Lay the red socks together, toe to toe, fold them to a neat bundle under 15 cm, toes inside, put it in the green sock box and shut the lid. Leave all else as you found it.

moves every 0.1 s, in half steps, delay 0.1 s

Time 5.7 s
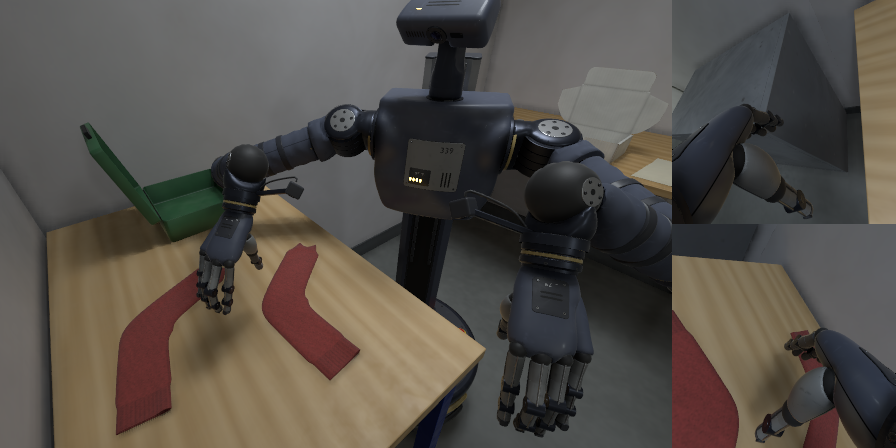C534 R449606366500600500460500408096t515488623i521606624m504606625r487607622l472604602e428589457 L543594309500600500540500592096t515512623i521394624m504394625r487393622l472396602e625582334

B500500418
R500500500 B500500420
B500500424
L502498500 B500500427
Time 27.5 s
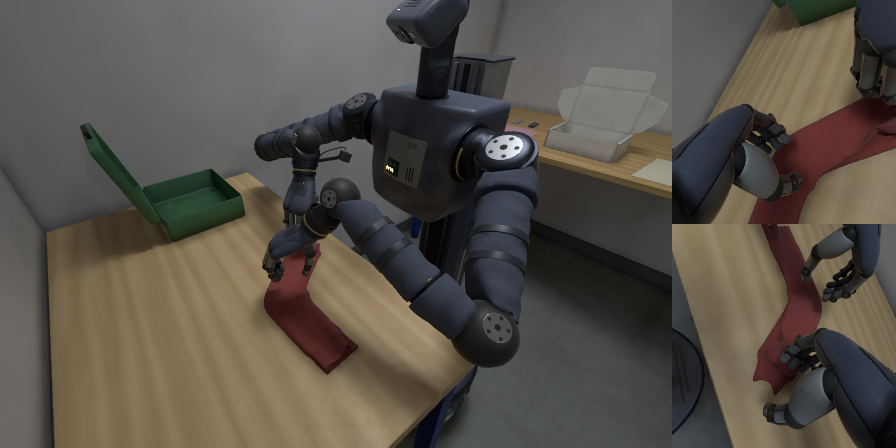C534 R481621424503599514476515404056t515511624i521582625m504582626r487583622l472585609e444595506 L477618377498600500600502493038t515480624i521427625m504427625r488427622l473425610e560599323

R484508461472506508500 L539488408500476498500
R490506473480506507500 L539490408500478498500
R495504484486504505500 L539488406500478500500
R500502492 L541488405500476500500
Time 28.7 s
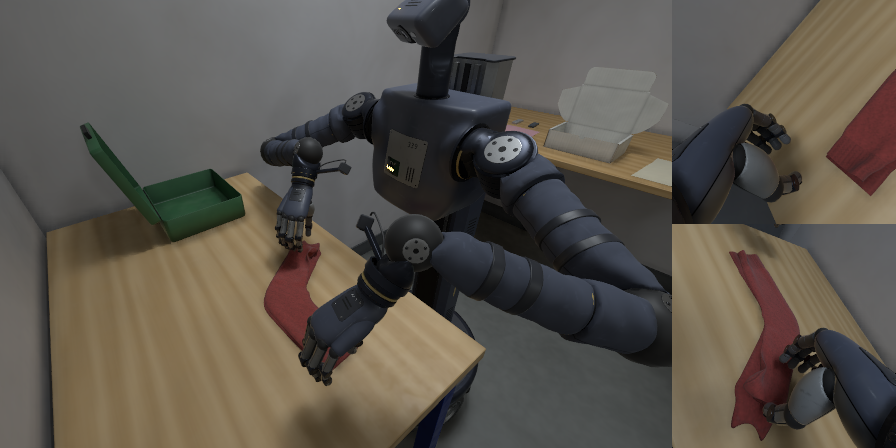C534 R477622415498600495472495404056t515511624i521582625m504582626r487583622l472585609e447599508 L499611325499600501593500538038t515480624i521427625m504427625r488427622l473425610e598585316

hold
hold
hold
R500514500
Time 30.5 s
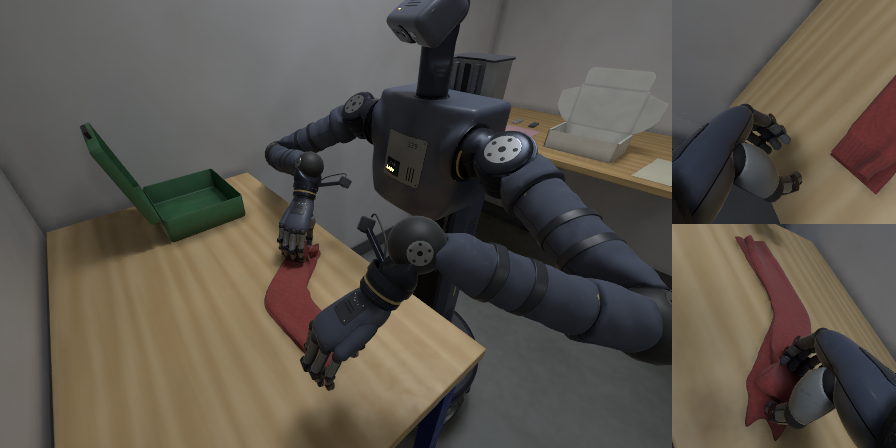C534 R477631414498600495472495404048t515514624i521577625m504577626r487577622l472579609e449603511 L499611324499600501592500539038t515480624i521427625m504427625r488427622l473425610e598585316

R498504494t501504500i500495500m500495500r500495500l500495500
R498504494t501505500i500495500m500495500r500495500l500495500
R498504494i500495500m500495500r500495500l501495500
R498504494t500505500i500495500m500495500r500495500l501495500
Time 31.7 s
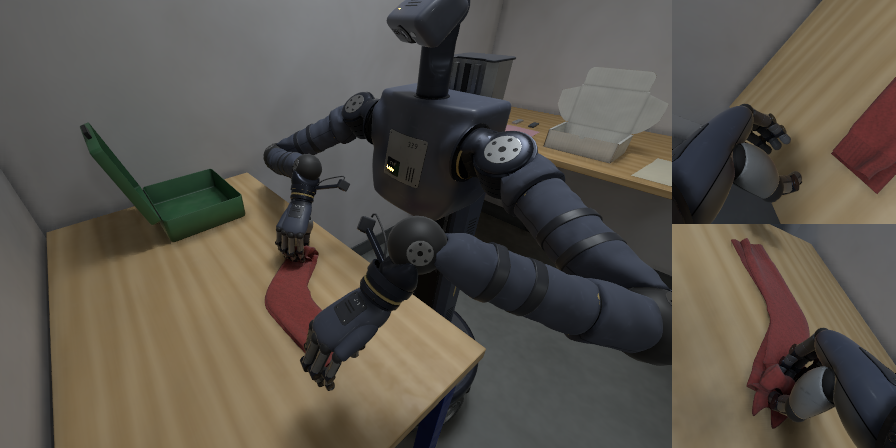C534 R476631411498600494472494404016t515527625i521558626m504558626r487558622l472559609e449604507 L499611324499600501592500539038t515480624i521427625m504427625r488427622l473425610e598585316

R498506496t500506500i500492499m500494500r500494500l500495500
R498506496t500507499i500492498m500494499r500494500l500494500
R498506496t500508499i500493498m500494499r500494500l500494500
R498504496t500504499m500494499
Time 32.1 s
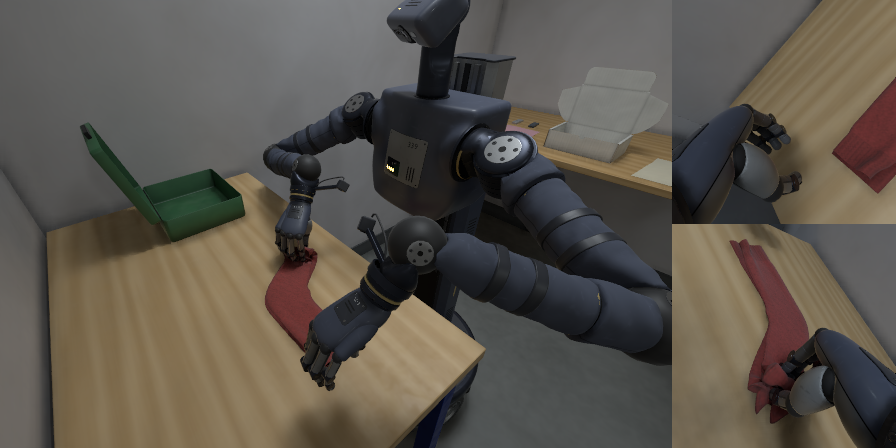C534 R476631409498600494472494404006t515530625i521551626m504552626r487551622l472552610e449604506 L499611324499600501592500539038t515480624i521427625m504427625r488427622l473425610e598585316

R498504496t501511497i499495498m500498499
R498506496t502526491i498487495m500494497
Rt504539483i498481491m501491495
Rt505541480i498478489m501490494
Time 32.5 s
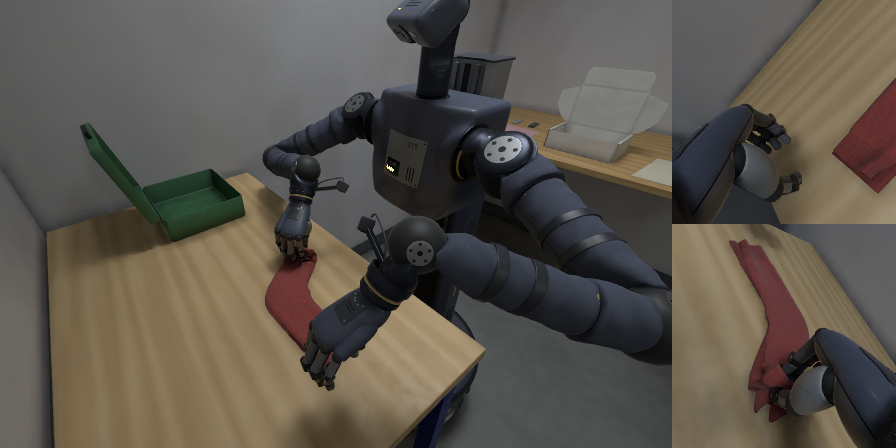C534 R476631409498600495472494404003t515532625i519550625m504550625r487548622l472549609e448604505 L499611324499600501592500539038t515480624i521427625m504427625r488427622l473425610e598585316

Ri499478489
Rt505540480
Rm499489494
R500490496
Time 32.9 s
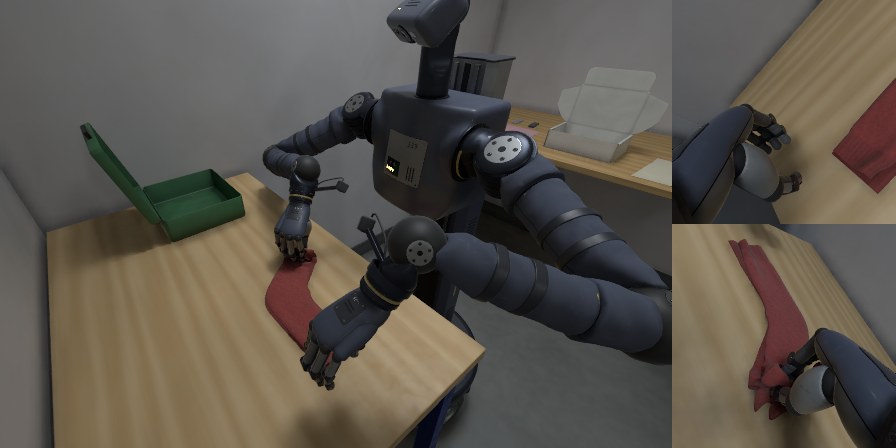C534 R476631409498600495472494404002t515533625i521550626m504550625r487548622l472549609e448604505 L499611324499600501592500539038t515480624i521427625m504427625r488427622l473425610e598585316

R501474490500498498500t505540480
R501454480500494498500t505541480i497477488
R502434472500492500500m503489494
R506426462500490500500
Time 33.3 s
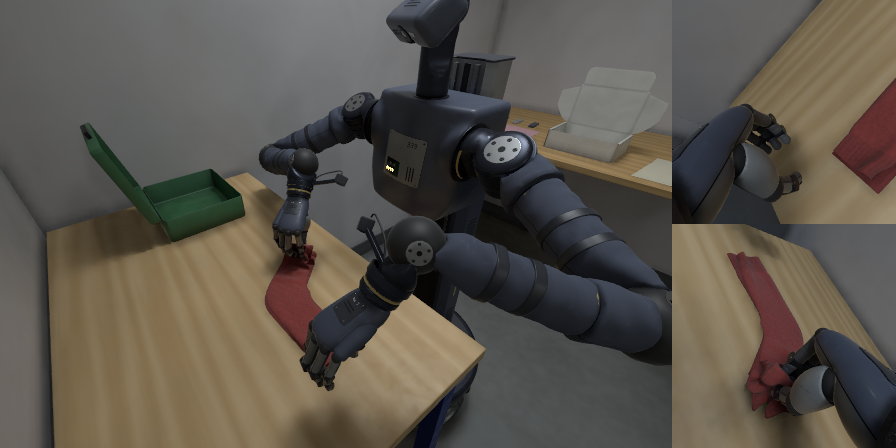C534 R476622405499600495475495403002t515534625i521551626m501550625r487548622l472549609e445600499 L499611324499600501592500539038t515480624i521427625m504427625r488427622l473425610e598585316

R509428451500488500500m504488494
R511438441500484500500
R512448433500482500500
R514462425500480500500
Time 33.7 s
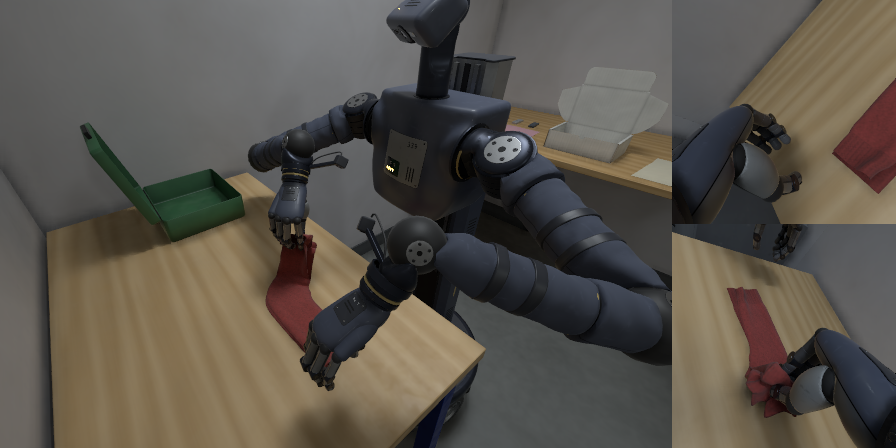C534 R478609393500600495486495401002t516534625i521551626m501550626r487548622l472549609e442593482 L499611324499600500592500539038t515480624i521427625m504427625r488427622l473425610e598585316

R513476421500478500500
R515494419498478500500e514498429
R515510419498478500500e518508435
R513526421498478500500
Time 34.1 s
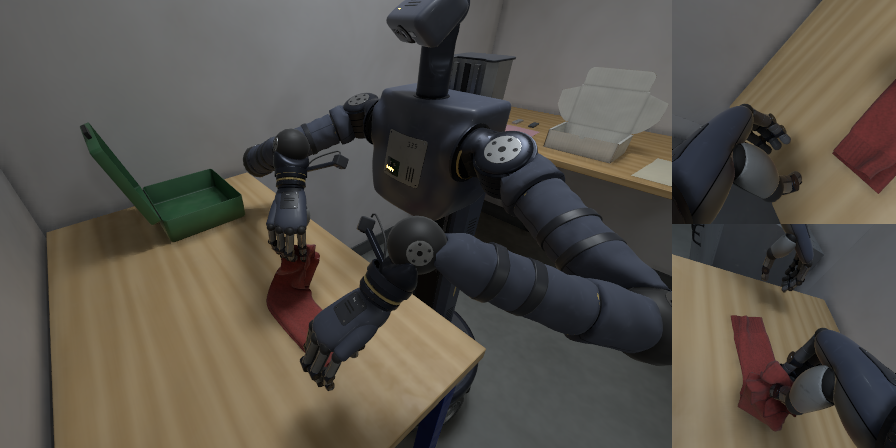C534 R481607375500600495503495400001t516534625i521551626m502550626r487548622l472549609e444591466 L499611324499600500592500539038t515480624i521427625m504427625r488427622l473425610e598585316

R512542427498482500500
R510558439498486500500
R509570451498490500500
R506570464498494500500e513516487
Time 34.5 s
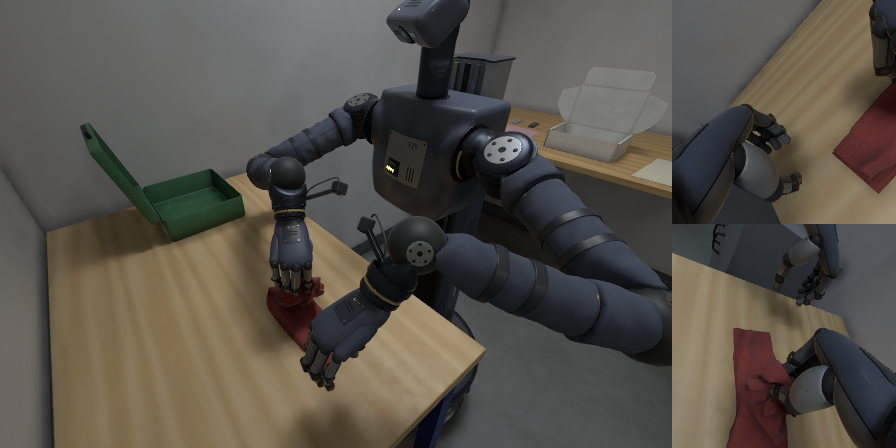C534 R484618361501600495514495401001t517534625i521551626m502550625r487548622l472549609e449595458 L499611324499600501592500539038t515480624i521427625m504427625r488427622l473425610e598585316

R503562476500496500500e502498494
R501544486e498494498
Re498498502
R500504500
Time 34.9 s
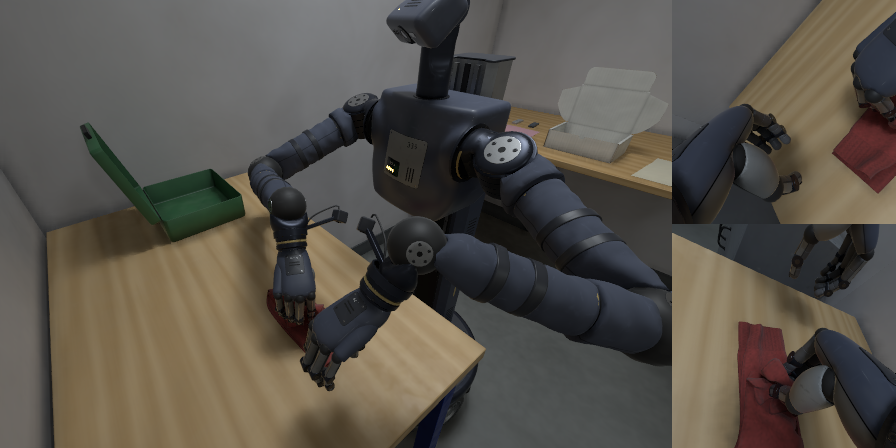C534 R484627357501600495516495401001t517534625i521551626m502550625r487548622l472549609e449595456 L499611324499600501592500539038t515480624i521427625m504427625r488427622l473425610e598585316

hold
hold
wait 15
R500496500
R500492500t502534484i498481491m503493495r500503500l500503500 L500500502
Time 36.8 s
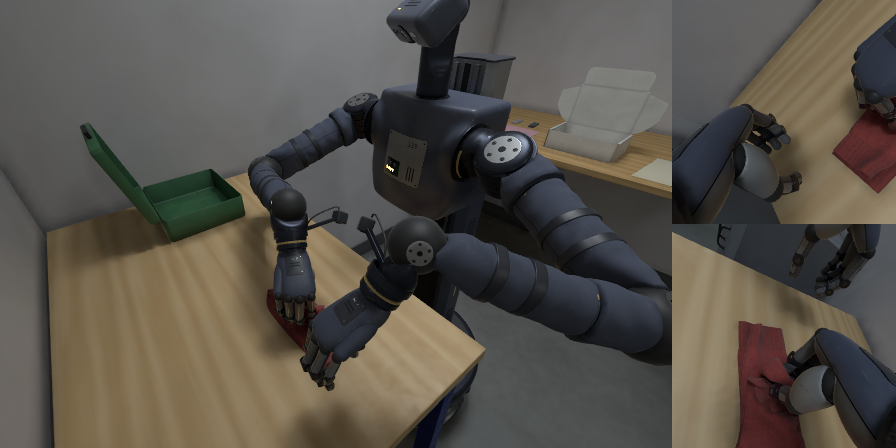C534 R484627358501600495516495401001t517534625i521551626m502550625r487548622l472549609e449595457 L499611324499600501592500539038t515480624i521427625m504427625r488427622l473425610e598585316

R500490500t500513495i499499498m502505499r500510500l498512501 L498500506500504500500
R500488500t499493499i500516499m500514500r499520500l499519501 L495500512500510498500
R500474500t498486500i500518500m501517500r500520500l501517500e492474496 L487500523500520498500
R498458504t498483501i500519499m501516500l501511499e482450501 L484498533500528500500
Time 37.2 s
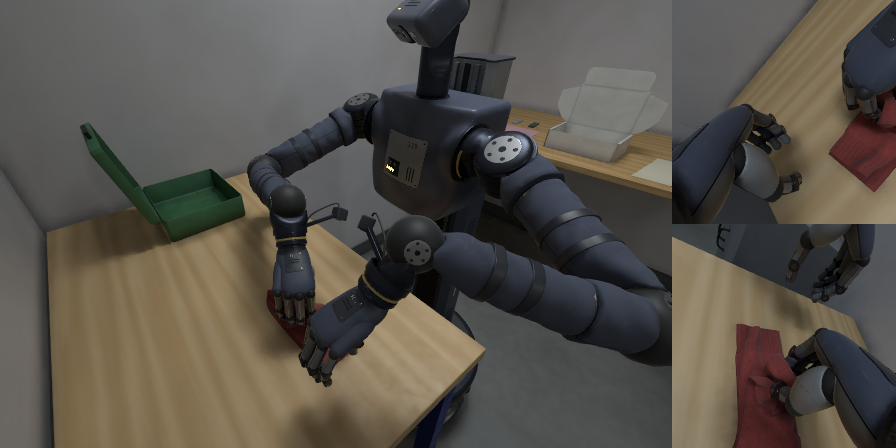C534 R484624358501600495516495401019t516530624i521564625m503563625r487566622l471567610e448592456 L498611326500600500595500531038t515480624i521427625m504427625r488427622l473425610e596586316

R487444525500504500500t499491501i500509500r501507500l501507499 L480498541500534500500
R477440547500508500500t500498500i500502500m500504500l501505499 L479500547500536498500
R466456570502510500500 L477500549500538498500
R459474583502510500500 L477498549500538500500
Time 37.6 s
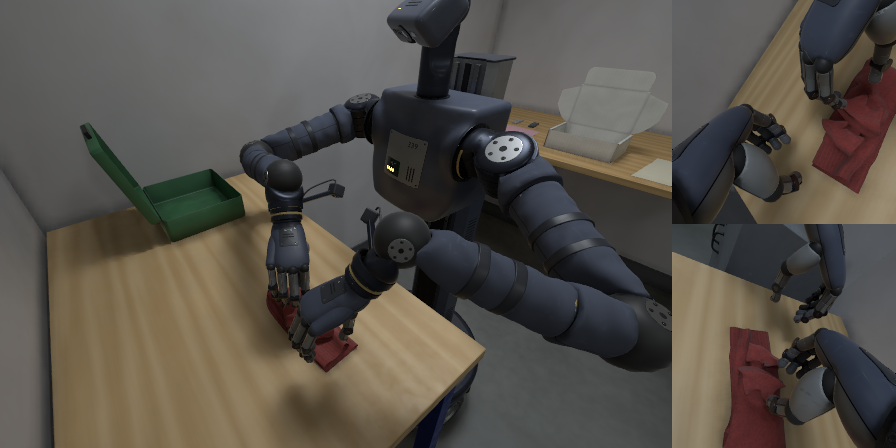C534 R480613367501600495511495401036t515521624i521573626m504572625r488573622l473574609e443584464 L494611336501600500600499505038t515480624i521427625m504427625r488427622l473425610e590588316

R455484589502510500500 L477498547500538500500
R455484591504512500500 L479498547500538500500
R455484591504512500500 L479498547500538500500
R455484589504512500500 L479500547500538498500
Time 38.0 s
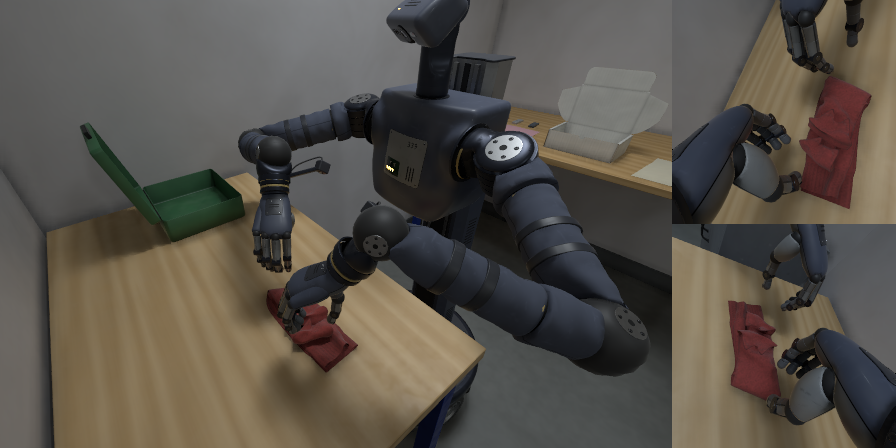C534 R470609386500600496503496400036t515522624i521572626m504572625r488573622l473575609e439581484 L489611346501600500597499476038t515480624i521427625m504427625r488427622l473425610e582591316

R455486589504512500500 L477500547500538498500
R455484589504512500500 L477498547500538500500
R455484589502512500500 L479498547500538500500
R457484587502510500500 L479500547498538498500
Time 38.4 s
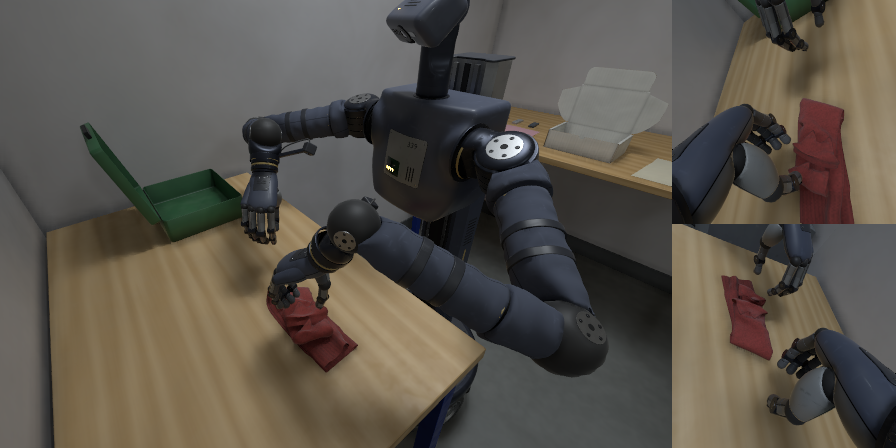C534 R460605405500600498493498400036t515522624i521572626m504572625r488573622l473575609e440578505 L484611356502600499586498450038t515480624i521427625m504427625r488427622l473425610e571593318

R464486574504510500500 L475504550498540500500
R469488560504508500500 L471510554500538500500
R480492539502504500500 L463526558500532500500
R489496521500502500500 L460540562500524500500
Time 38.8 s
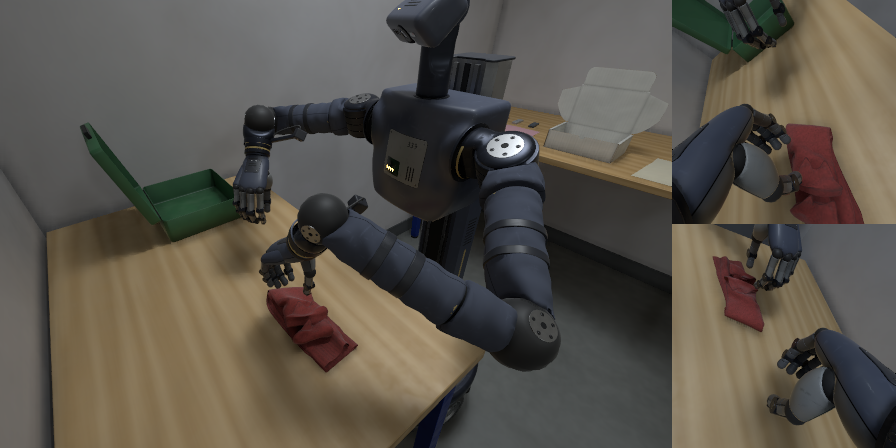C534 R454603419500600499488499401036t515522624i521572626m504572625r488573622l473575609e444576519 L477613368502600497569497428038t515480624i521427625m504427625r488427622l473425610e558595322

R494500508 L465542550500514500500
L476534531
L489518513
hold
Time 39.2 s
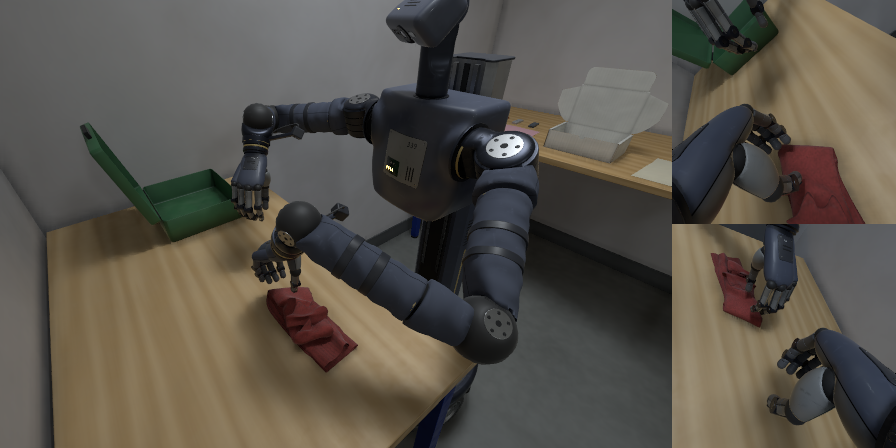C534 R453603420500600499487499401036t515522624i521572626m504572625r488573622l473575609e444575521 L472620376502600497565496424038t515480624i521427625m504427625r488427622l473425610e552599326

L500500500
hold
L500502502
L505514512502504500500
L507526520502508500500
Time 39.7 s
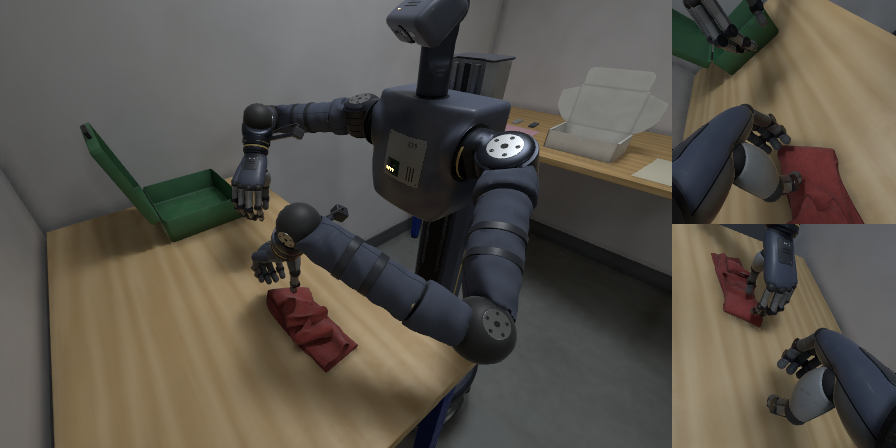C534 R453603420500600499487499401036t515522624i521572626m504572625r488573622l473575609e444575521 L472621376502600497565497424038t515480624i521427625m504427625r488427622l473425610e552600326

L505534516
L502538508
L502538502
L500530498
